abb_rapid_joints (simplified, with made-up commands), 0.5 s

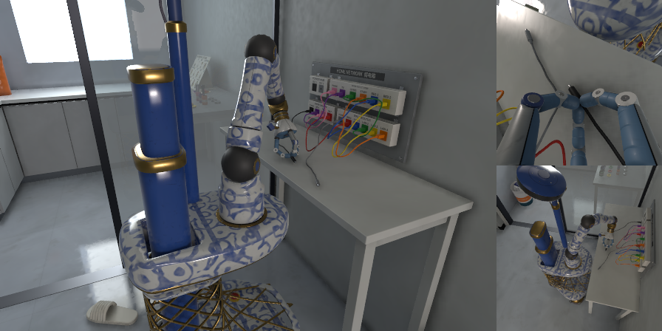R joints -41 22 8 109 -25 82 -27, 338 163 17, -3 -61 -79, 4 79 -61, 3, tips 0 -8 130, 10 4 132, -9 4 132. Torso joints 341. Base. Camera -254 -765 443, 37 84 -39, 91 -41 -1
MoveAbsJ [-41.4,21.9,7.7,109.2,-25.0,81.8,-27.0], v10, fine, tool0;
g_MoveTo 3.4;
Set_thumb [0.0,-8.4,130.3];
Set_index [9.9,4.3,132.0];
Set_middle [-9.1,3.6,132.1];
Set_torso [340.6];
Set_base [0.0,0.0,0.0];

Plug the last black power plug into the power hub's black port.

MoveAbsJ [-41.3,20.5,7.8,108.3,-24.8,83.9,-27.9], v40, fine, tool0;
g_MoveTo 0.0;
Set_thumb [0.0,-5.4,129.3];
Set_index [0.8,1.0,126.2];
Set_middle [-0.1,0.5,126.3];
